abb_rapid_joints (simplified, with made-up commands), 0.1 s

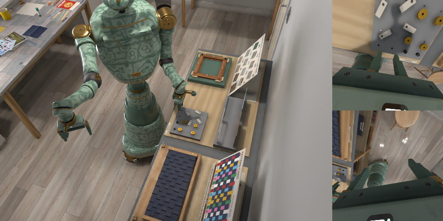R joints 75 -4 39 55 68 158 79, 576 -360 403, 0 1 -100, 0 -100 -1, 110. L joints 0 -4 1 110 49 -139 107, 333 228 113, -1 0 -100, 83 -56 -1, 32. Torso joints 490. Base. Camera 1413 -76 1510, -61 12 -79, 26 96 -6
T_ROB_R: MoveAbsJ [75.3,-4.2,39.0,55.2,67.9,158.0,79.4], v10, fine, tool0;
T_ROB_R: g_MoveTo 110.0;
T_ROB_L: MoveAbsJ [0.1,-4.4,0.8,110.1,48.8,-139.4,107.3], v10, fine, tool0;
T_ROB_L: g_MoveTo 32.5;
Set_torso [489.8];
Set_base [0.0,0.0,0.0];

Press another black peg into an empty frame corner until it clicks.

T_ROB_R: MoveAbsJ [75.3,-4.2,39.1,55.3,67.7,158.1,79.3], v10, fine, tool0;
T_ROB_L: MoveAbsJ [8.1,-4.5,-3.8,98.8,45.3,-133.3,108.5], v500, fine, tool0;
Set_base [0.2,0.0,0.0];
